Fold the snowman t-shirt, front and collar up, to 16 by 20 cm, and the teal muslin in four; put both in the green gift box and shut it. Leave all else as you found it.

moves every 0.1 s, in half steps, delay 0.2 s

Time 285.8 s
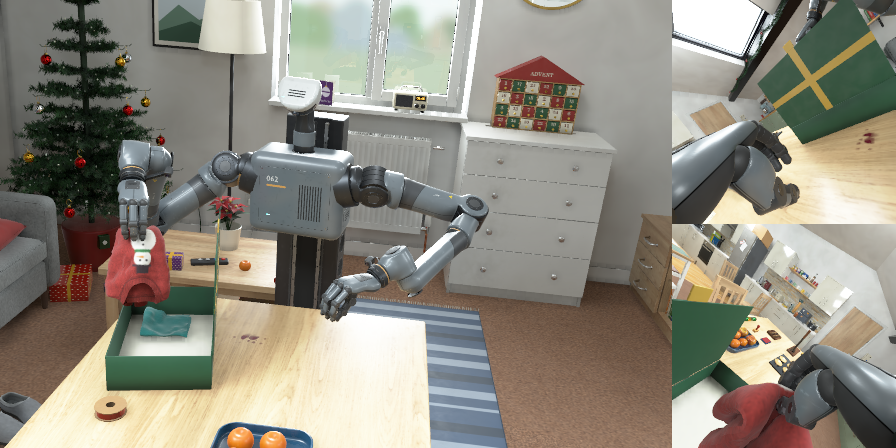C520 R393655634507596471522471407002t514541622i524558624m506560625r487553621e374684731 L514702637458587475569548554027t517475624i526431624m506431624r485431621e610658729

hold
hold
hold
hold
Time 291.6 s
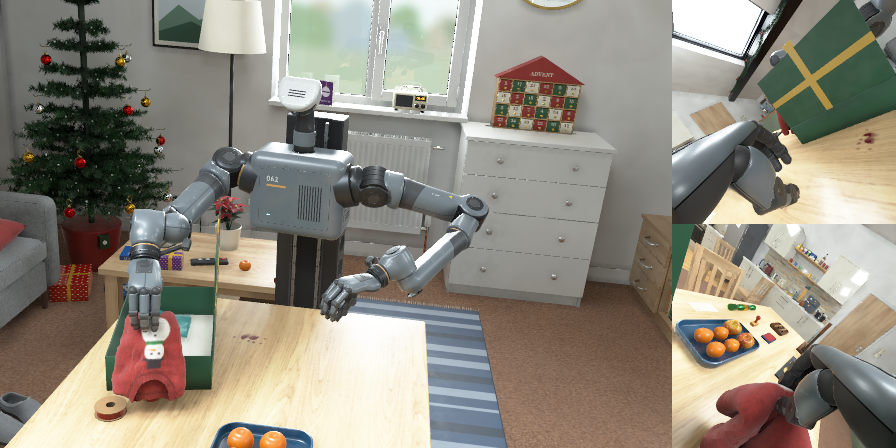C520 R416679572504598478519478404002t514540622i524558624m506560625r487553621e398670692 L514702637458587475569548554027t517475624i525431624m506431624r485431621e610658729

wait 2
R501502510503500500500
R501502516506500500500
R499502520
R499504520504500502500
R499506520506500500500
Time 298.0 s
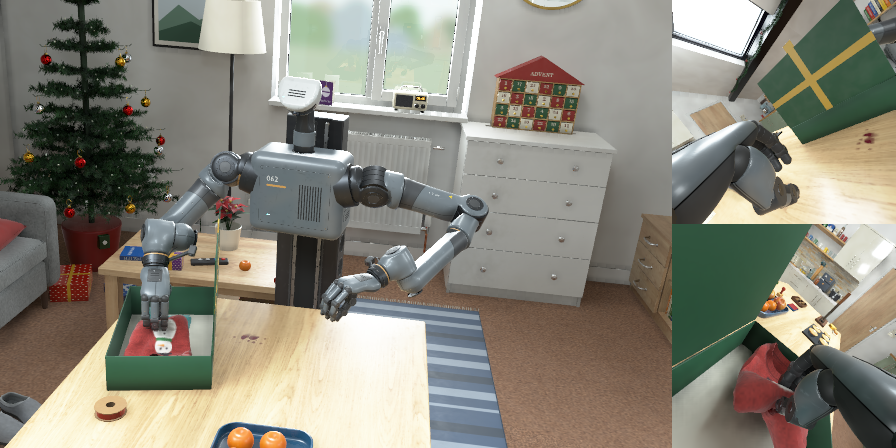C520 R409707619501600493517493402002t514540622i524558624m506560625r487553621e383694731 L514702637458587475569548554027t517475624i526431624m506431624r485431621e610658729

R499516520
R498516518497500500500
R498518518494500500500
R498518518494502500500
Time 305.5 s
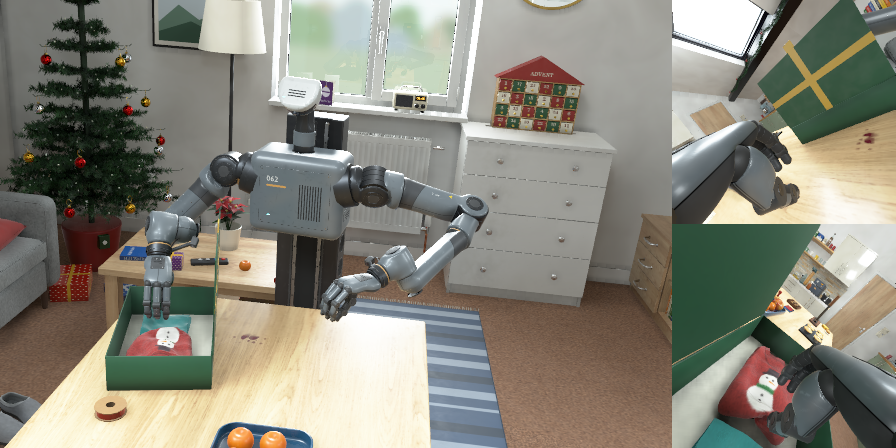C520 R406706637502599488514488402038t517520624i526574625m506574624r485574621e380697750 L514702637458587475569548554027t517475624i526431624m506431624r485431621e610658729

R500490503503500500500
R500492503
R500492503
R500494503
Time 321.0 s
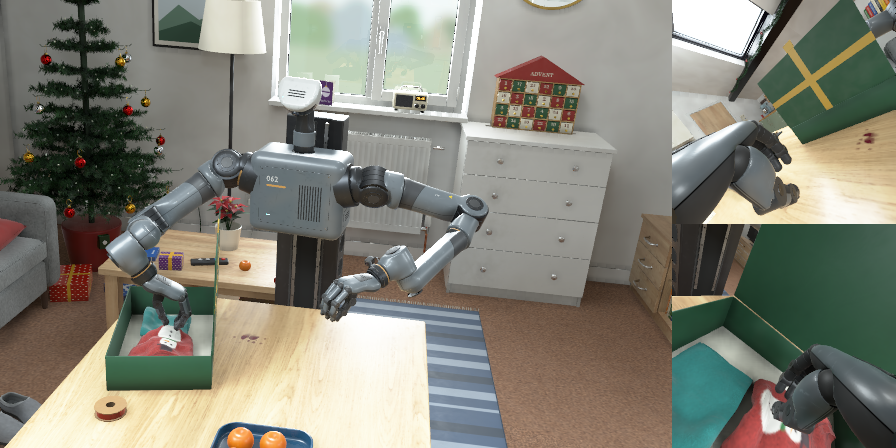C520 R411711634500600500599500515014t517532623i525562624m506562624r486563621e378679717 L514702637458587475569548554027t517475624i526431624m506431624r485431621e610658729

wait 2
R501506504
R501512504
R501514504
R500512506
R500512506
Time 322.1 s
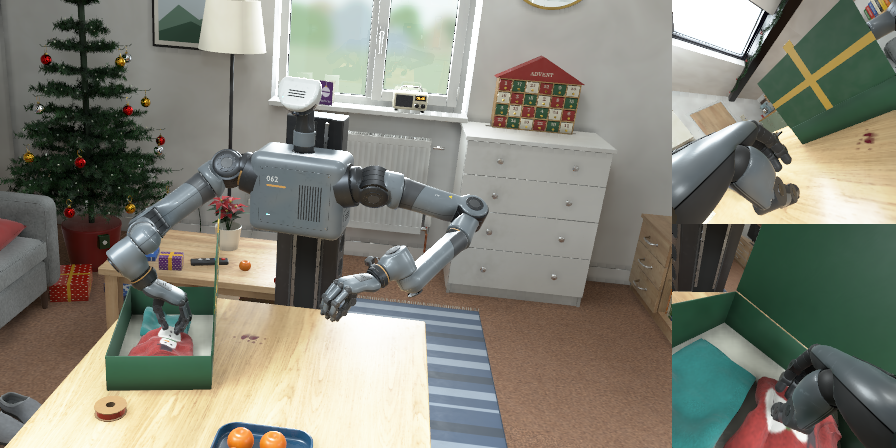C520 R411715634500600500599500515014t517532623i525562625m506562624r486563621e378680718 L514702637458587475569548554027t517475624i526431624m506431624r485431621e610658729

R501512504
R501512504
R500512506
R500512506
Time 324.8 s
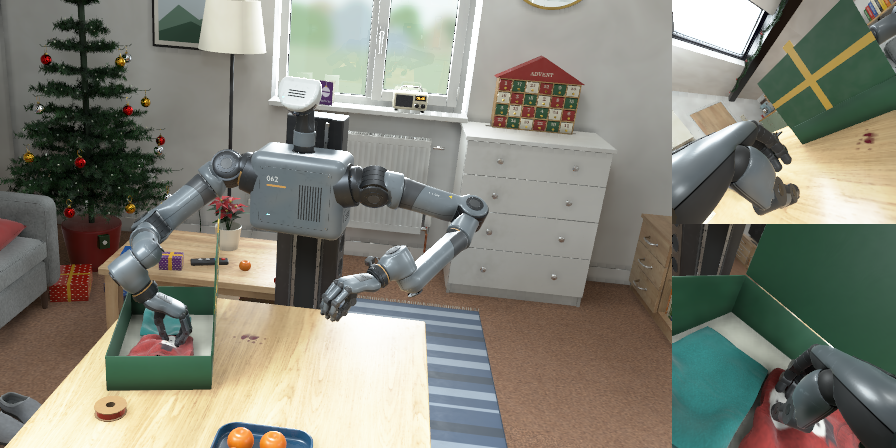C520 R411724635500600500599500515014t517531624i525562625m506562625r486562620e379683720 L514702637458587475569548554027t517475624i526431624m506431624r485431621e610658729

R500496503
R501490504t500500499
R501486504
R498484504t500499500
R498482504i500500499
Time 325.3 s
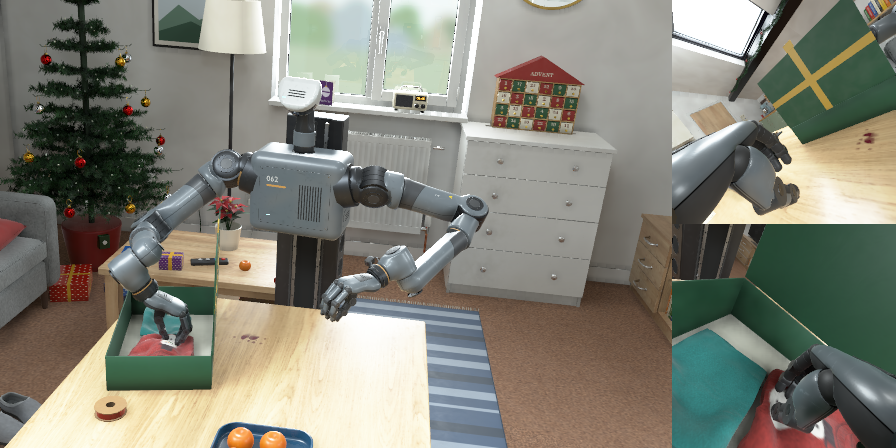C520 R411722636500600500599500515015t517532623i525563625m506562625r486563621e379683720 L514702637458587475569548554027t517475624i525431624m506431624r485431621e610658729

R500480503r500501500
R500478503m500501500
R500478503t500498500i500503500m500503500r500503500
R499478501
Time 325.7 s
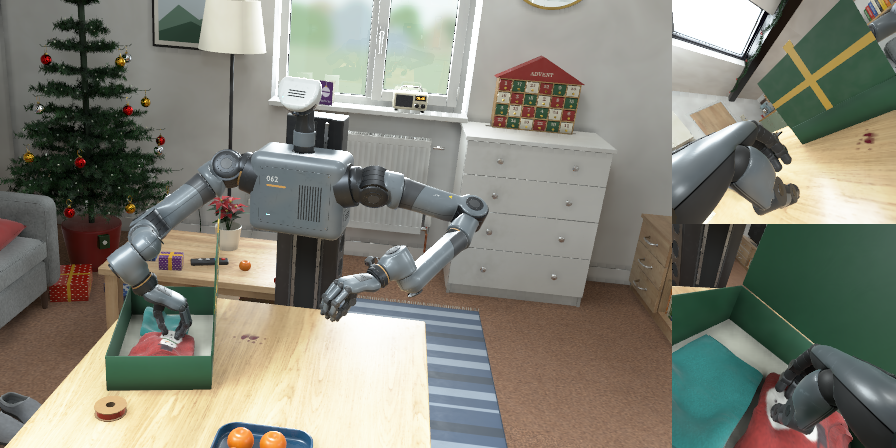C520 R411718636500600500599500515016t517530624i525563624m506563625r486563621e378681719 L514702637458587475569548554027t517475624i526431624m506431624r485431621e610658729

R499476501t500497500i500503501m500503500r500503500
R497474500496500498500t500495500i500505500m500505500r500505500
R497474500493500498500t500497500i500503500m500503500r500503500
R497476500494500500500t500493500i501507500m500507500r499507500
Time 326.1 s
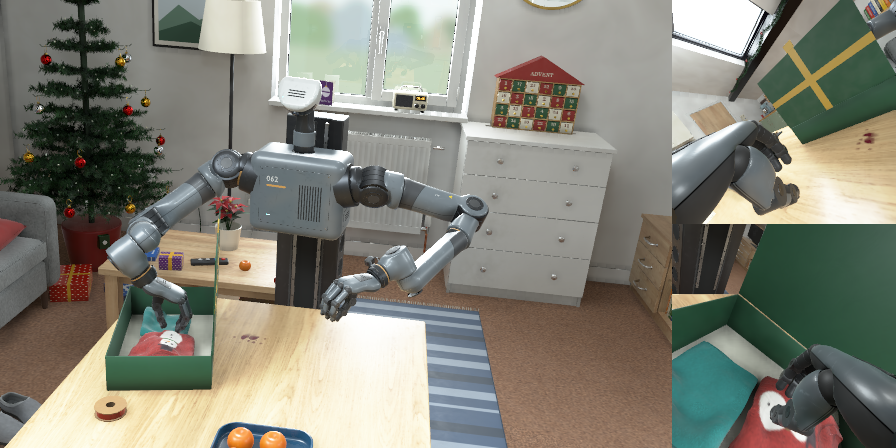C520 R411712635500600499599500515023t516527624i525567625m506567625r486567621e377680719 L514702637458587475569548554027t517475624i526431624m506431624r485431621e610658729

R499478499494500500500t500498500i500502500m500502500r500502500
R497478497493502498500t500493500i501506500m500506500r499506500
R497478497493502498500t500498500i500501500m500501500r500501500
R497482497493500498500t500493500i501507500m500506500r499506500
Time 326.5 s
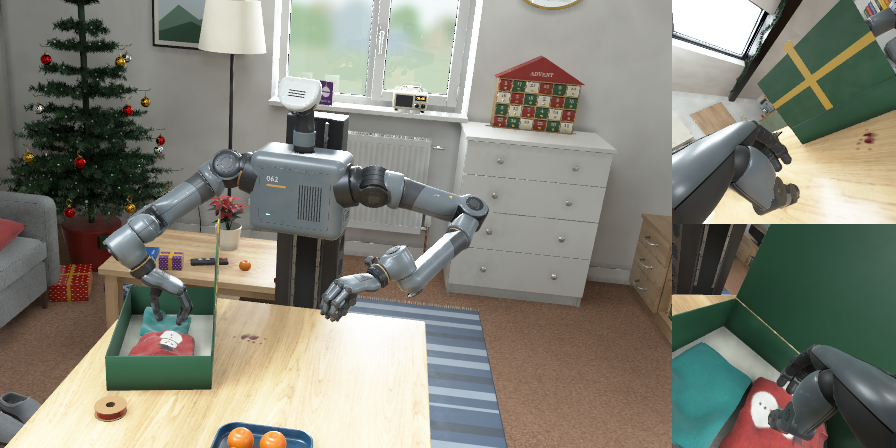C520 R410707634501600494599500514033t516522624i526572625m506572625r485572621e376679719 L514702637458587475569548554027t517475624i526431624m506431624r485431621e610658729

R496482496492500497500t500498500i500502500m500502500r500501500
R496484496493500495500t500493500i501507500m500507500r499507500
R496486496493500495500t500498500i500501500m500502500r500502500
R497488494493500495500t500493500i501506500m500506500r499507500
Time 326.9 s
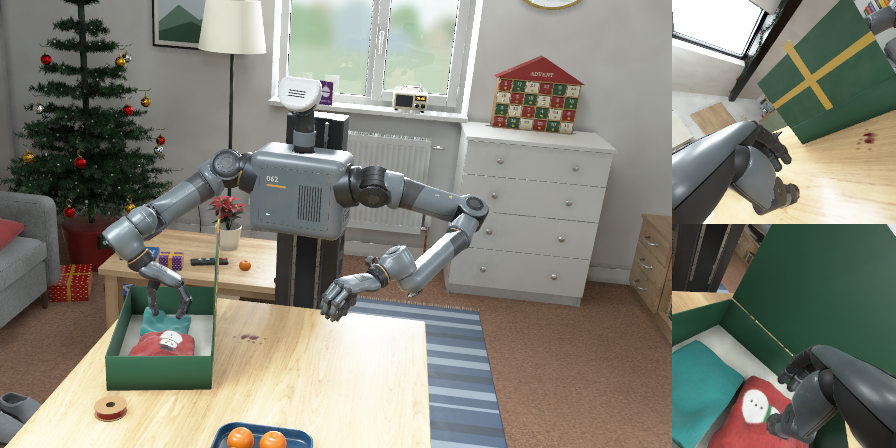C520 R409703632503599489599498514044t516517624i526577625m506577625r485577621e375678719 L514702637458587475569548554027t517475624i526431624m506431624r485431621e610658729

R497490494495500494500t500498500i500502500m500501500r500502500
R496492496496498496500t501493500i501507500m500507500r499507500
R497494497495498497500t501491500i501509500m500509500r499508500
R500496500
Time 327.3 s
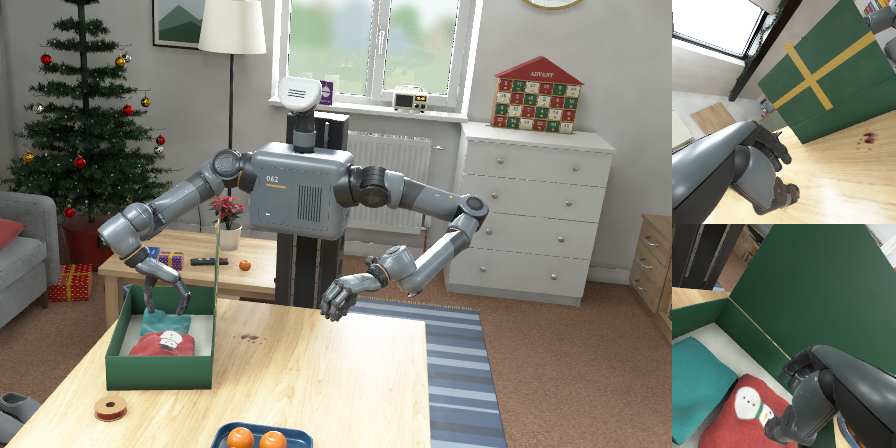C520 R409700630507599485599496515054t516512624i527582625m506582625r484582621e376677718 L514702637458587475569548554027t517475624i526431624m506431624r485431621e610658729

hold
hold
hold
R500502497t500498500i500501500m500502500r500502500
R500504492t500497500i500503500m500503500r500504500
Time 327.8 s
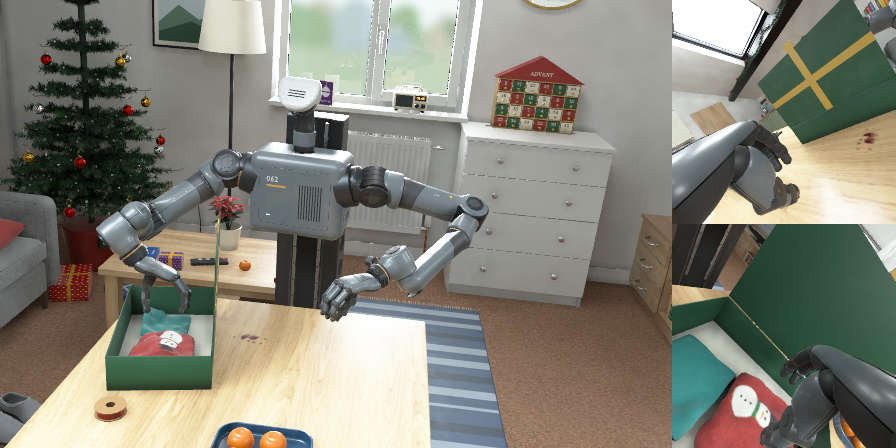C520 R409700630508598483599495516070t517504624i527590625m506590625r484589621e376677718 L514702637458587475569548554027t517475624i525431624m506431624r485431621e610658729

R502506487499502501500
R502506485t500497500i500504500m500503500r500504500
R502508485497500500500
R502508485496500501500t500497500i500503500m500504500r500503500
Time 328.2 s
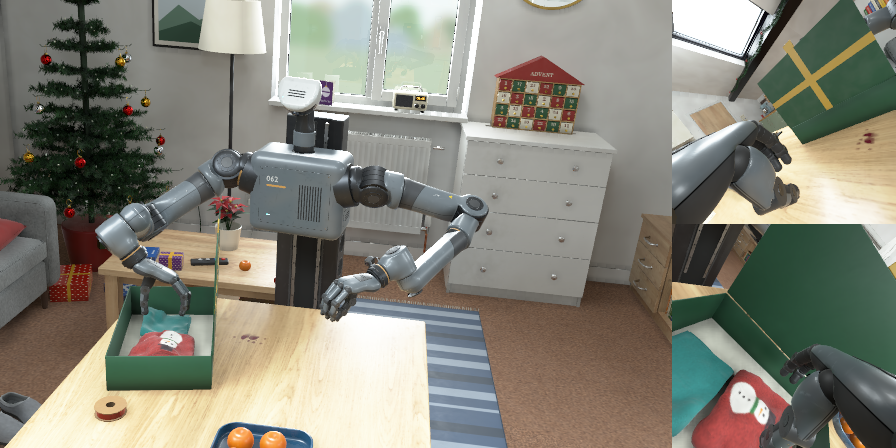C520 R409701626507598483599496515076t517500624i528593625m506593625r483593622e377677716 L514702637458587475569548554027t517475624i526431624m506431624r485431621e610658729

R501510483
R501510483t500497500i500503500m500504500r500503499
R501512483499500501500
R502512482496500501500t500497500i500503500m500503500r500503500
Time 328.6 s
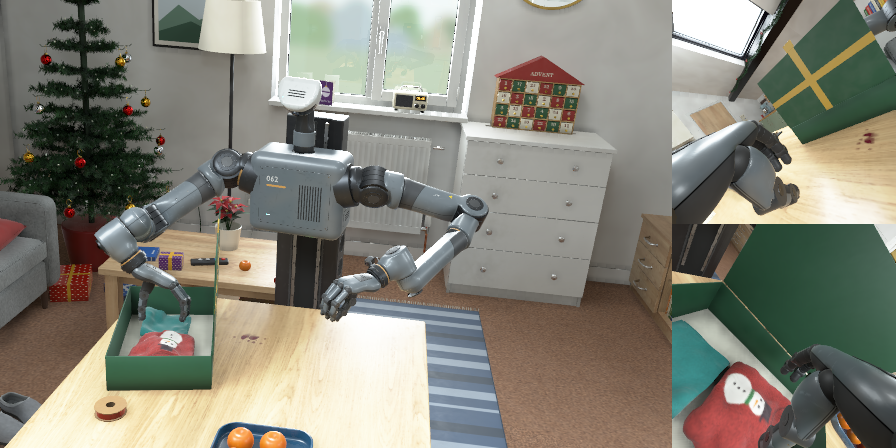C520 R409702622506598481599497515082t517497624i528596625m506596625r483596622e379676713 L514702637458587475569548554027t517475624i526431624m506431624r485431621e610658729

R501514483
R501516483t500497500i500502500m500503500r500503500
R501516483499500501500
R502518485t500498500i500502500r500502500
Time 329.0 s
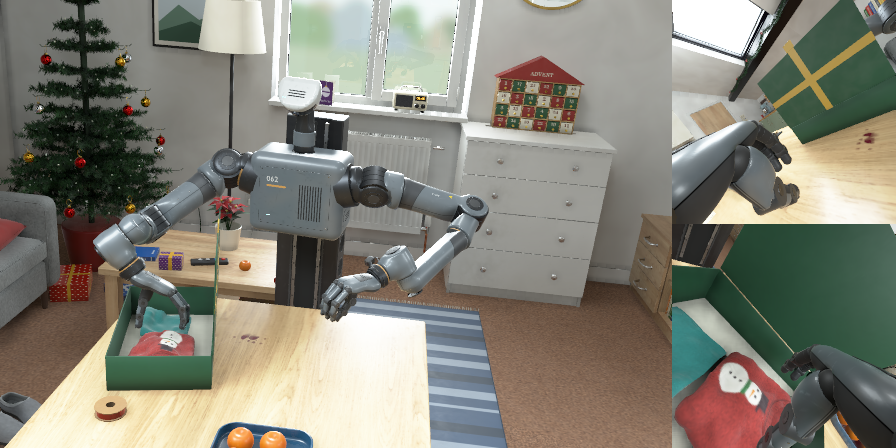C520 R409706617506598480599497515090t517493624i528600625m506600625r483600621e381676709 L514702637458587475569548554027t517475624i526431624m506431624r485431621e610658729

R504518486m500501499
R502518487t500499500i500501500m500502500r500502500
R501520486m500501500r500501500
R501522486t500499500i500501500m500501500r500501500
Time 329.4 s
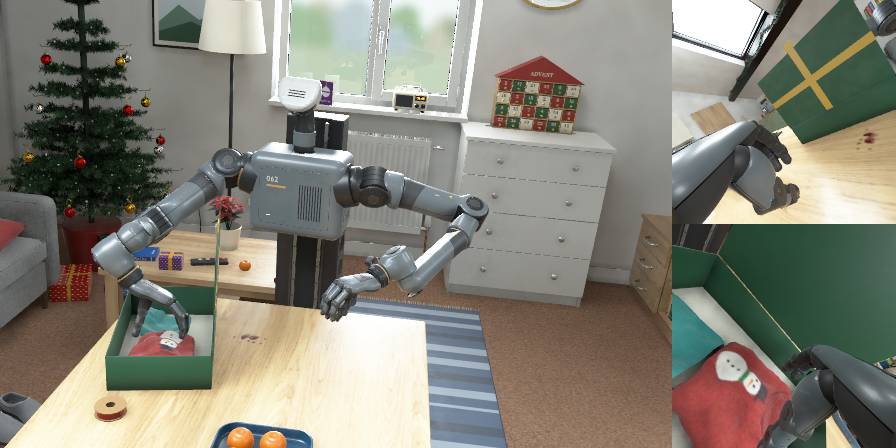C520 R409710612505598480599498515094t517492623i529602625m506602625r482602621e384675706 L514702637458587475569548554027t517475624i526431624m506431624r485431621e610658729

R502522490
R502524493
R502522496
R501520499
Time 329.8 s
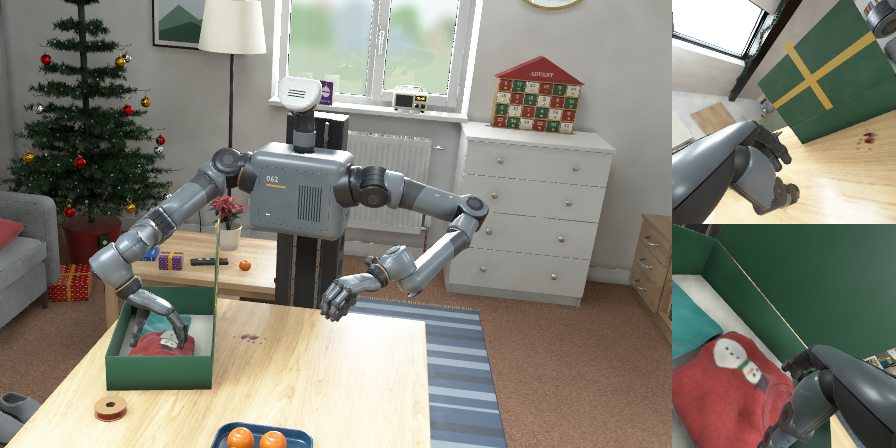C520 R409714609505598480599498515095t516491623i529602625m506603625r482603621e387675703 L514702637458587475569548554027t517475624i526431624m506431624r485431621e610658729

R501520504
R501520507
R503520506
R503518506
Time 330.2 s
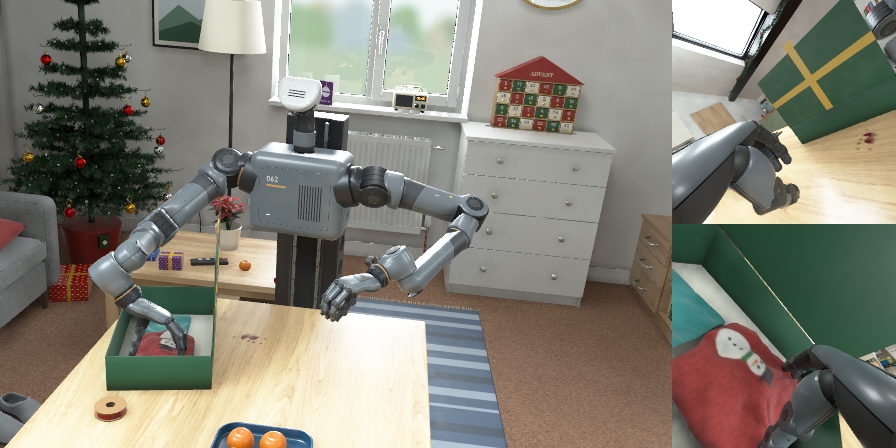C520 R409719608505598479599498515095t516491623i529602625m506603625r482603621e388676702 L514702637458587475569548554027t517475624i525431624m506431624r485431621e610658729

R503516506
R501514507
R501508507
hold
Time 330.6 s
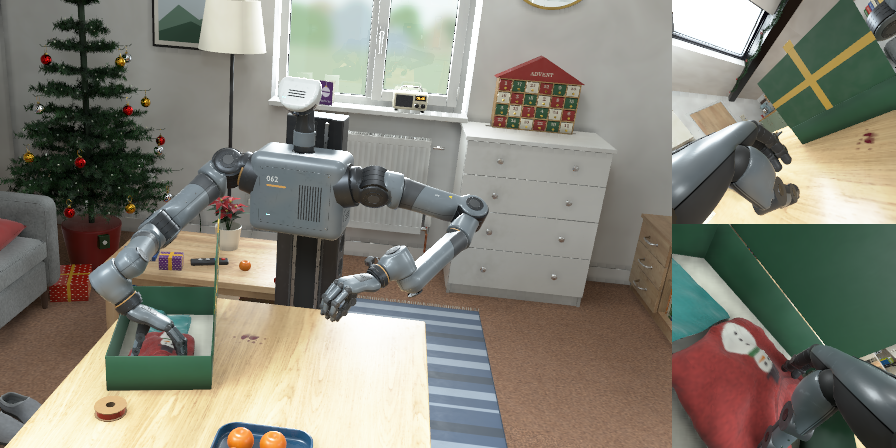C520 R409722608505598479599498515095t516491623i529602625m506603625r482603621e389677702 L514702637458587475569548554027t517475624i526431624m506431624r485431621e610658729

hold
R503500506i500501500r500498500
R505500506t500505501i500498500m500499500r501494500
Rt500511502i500495501m500497500
R504500507t500518503i499490502m500494500r500495500
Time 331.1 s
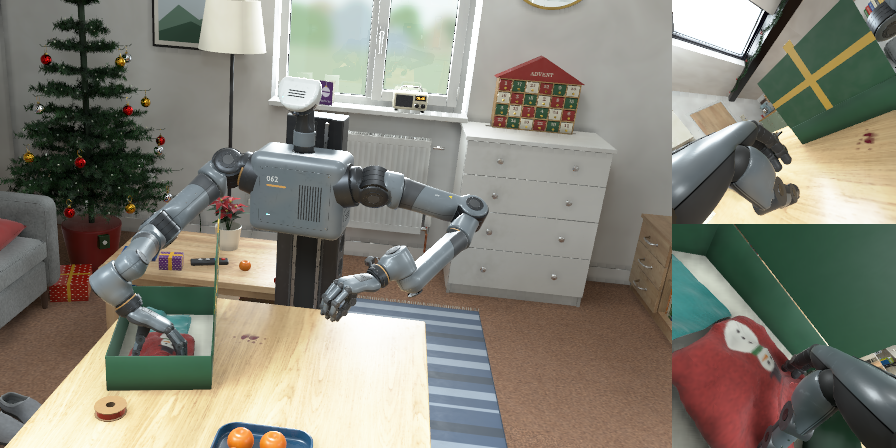C520 R409723608505598479599498515095t516491623i529602625m506603625r482602621e389677702 L514702637458587475569548554027t517475624i526431624m506431624r485431621e610658729

R504500507t501518502i499490501m500493500r500497500
R505500506r500497500
Ri500496500m500497500r500497500
R505500506t500502499i500498500m500498500r500497500
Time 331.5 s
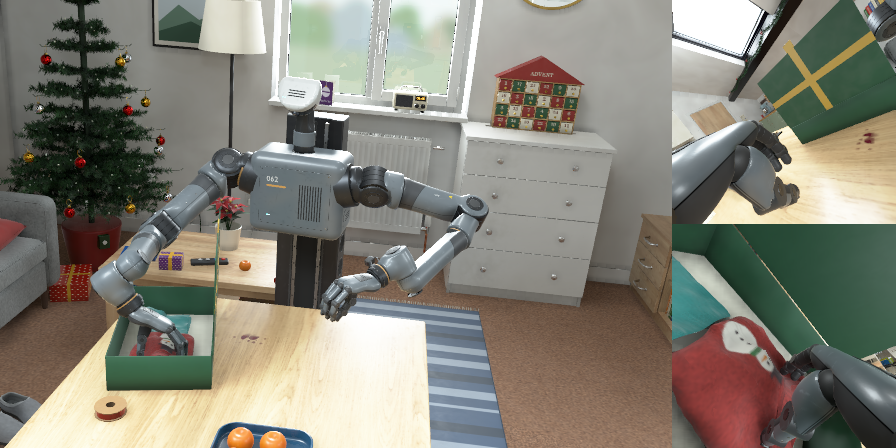C520 R410723608505598479599498515068t517509626i528591626m506596625r483596621e389677702 L514702637458587475569548554027t517475624i526431624m506431624r485431621e610658729

Rt500499499r500497500
R504500507t500499499m500498500
R505500506i500498499m500498500r500497500
Rt500499499m500498500r500496500
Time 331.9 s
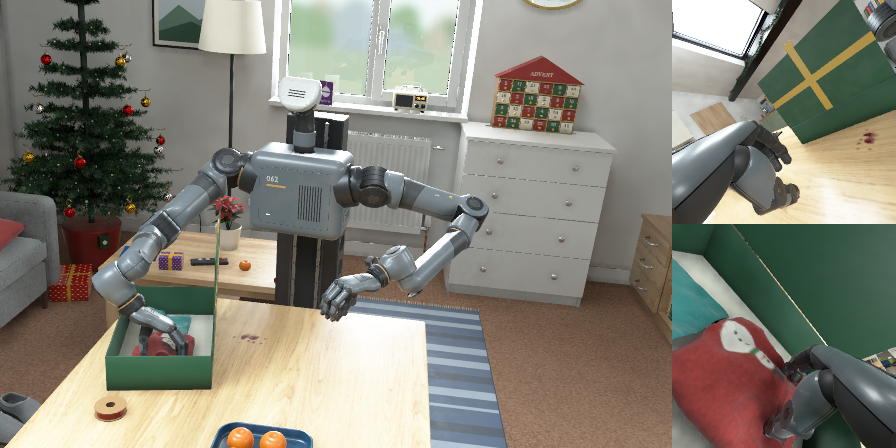C520 R411723608505598479599498515063t517512625i527589626m506594625r483592621e389677703 L514702637458587475569548554027t517475624i526431624m506431624r485431621e610658729

R505498506t500498499i500500499m500498500
Rt500498499i500500499m500497500r500496500
R503500506i500499500m500497500r500495500
Rt500499500m500497500
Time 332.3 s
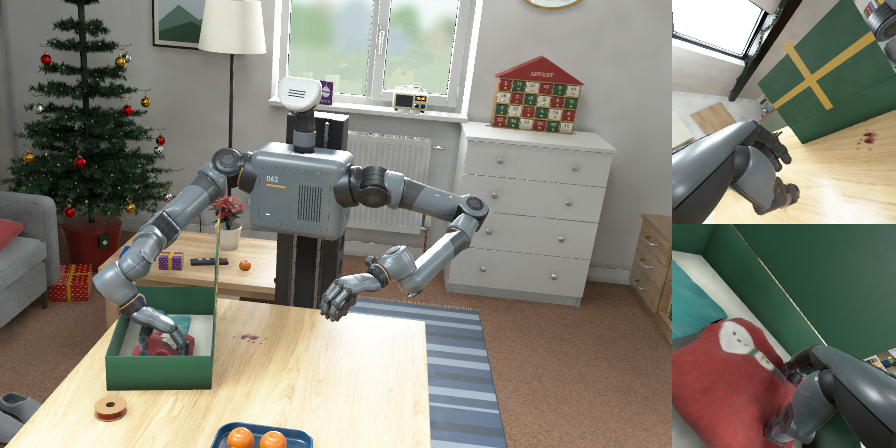C520 R412723608505598479599498515064t517510624i527588625m506592625r484588621e390677703 L514702637458587475569548554027t517475624i526431624m506431624r485431621e610658729

Ri500498500m500497500r500496500
Rt500499500m500498500
Ri500499500
hold
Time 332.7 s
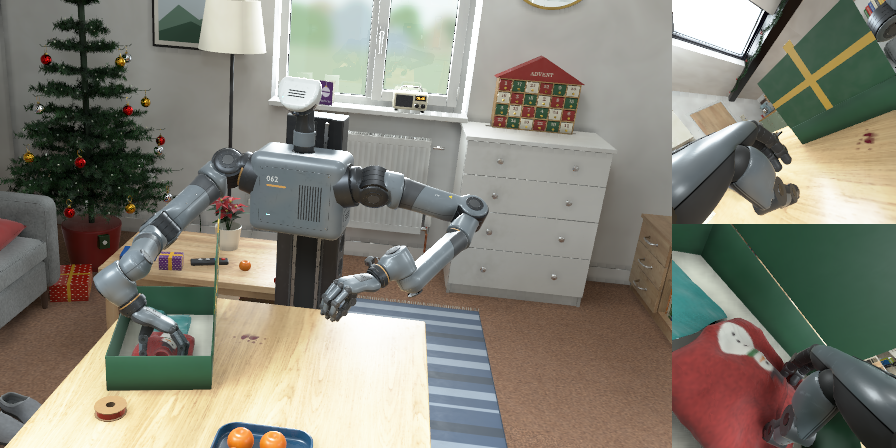C520 R412723608505598479599498515063t517508624i527586625m506588625r484582621e390677703 L514702637458587475569548554027t517475624i526431624m506431624r485431621e610658729

R503498506
R501490507t500499500
R500482506
R501476507
R501474507
R500474508t500496500i500504500m500503500r499508500
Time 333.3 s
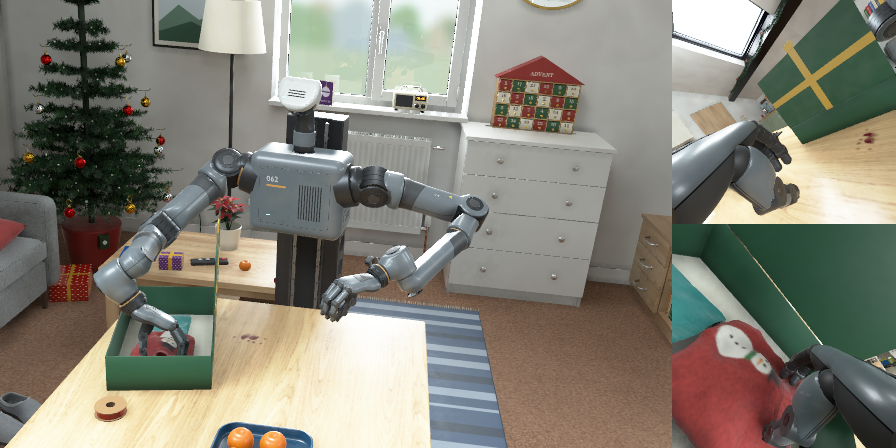C520 R412720608505598479599498515063t517507624i527586625m506587625r484582621e389677703 L514702637458587475569548554027t517475624i525431624m506431624r485431621e610658729

R499472511
R499472514500502497500t500494500i501505500m500505500r499509500
R498472518t500498500i500502500m500501500r500503500
R494470524502502496500
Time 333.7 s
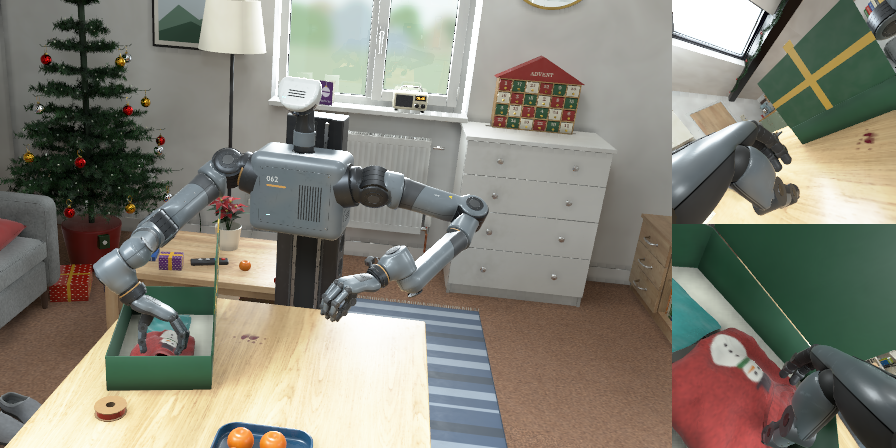C520 R411714609505598479599498515069t517504624i527590625m506590625r484589621e387676704 L514702637458587475569548554027t517475624i525431624m506431624r485431621e610658729

R493470528502502493500m500497500r500497500
R493472531502502493500t500501500m500499500
R493472531502504493500t501509500i500496500m500497500r500496500e493486495
R494472532503504492500t500503500i500497500r500498500
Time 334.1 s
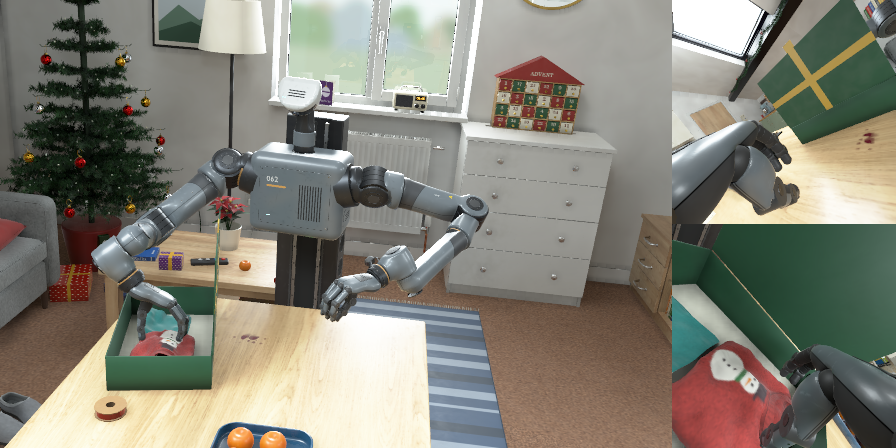C520 R410708614509598480599494513072t517502624i528591625m506590625r484590621e383677708 L514702637458587475569548554027t517475624i525431624m506431624r485431621e610658729

R493472531503502492500t500503500m500497500r500497500
R494472529502500490500i500497500m500498500
R494472529502500490500t500504500i500499500r500498500
R496474528502502490500t500500499m500498500
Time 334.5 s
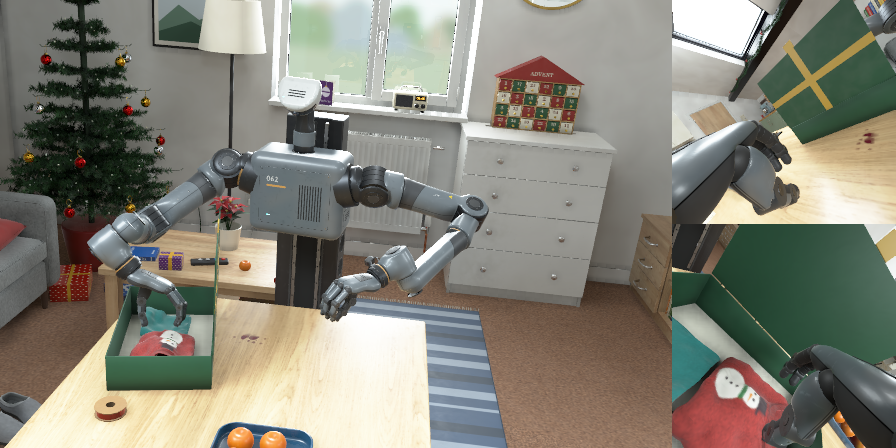C520 R409701620514597482599488511064t517507624i527588625m506587625r484587621e379677713 L514702637458587475569548554027t517475624i526431624m506431624r485431621e610658729

R496476528503502489500t500499500i500501500m500499500r500498500
R494478527502500487500t500505500i500496500m500497500
R493480525501500489500t500502500i500500499r500498500
R494482524501502489500i500497500
